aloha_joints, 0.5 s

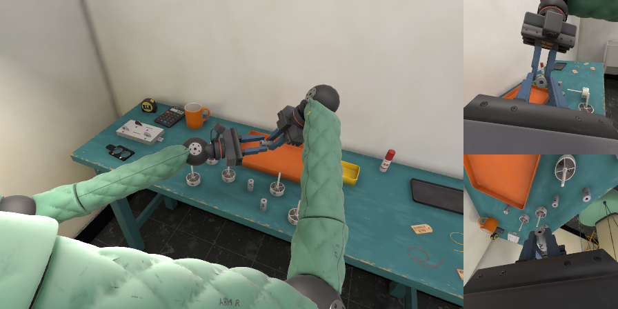R joints 27 43 -12 87 -100 98 71, 782 -462 1003, 2 56 -83, -83 -45 -33, 19. L joints 27 -9 -48 77 65 -16 110, 765 -434 1007, 47 -88 1, -83 -44 -33, 30. Torso joints 861. Camera 100 -542 1541, 72 22 -66, 30 -95 0
[0.469, -0.162, -0.832, 1.338, 1.139, -0.281, 1.925, 0.28, 0.463, 0.750, -0.203, 1.525, -1.752, 1.713, 1.236, 0.17, 0.861]

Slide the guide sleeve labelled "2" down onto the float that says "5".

[0.468, -0.163, -0.831, 1.338, 1.136, -0.283, 1.926, 0.08, 0.463, 0.750, -0.203, 1.523, -1.750, 1.713, 1.236, 0.30, 0.861]
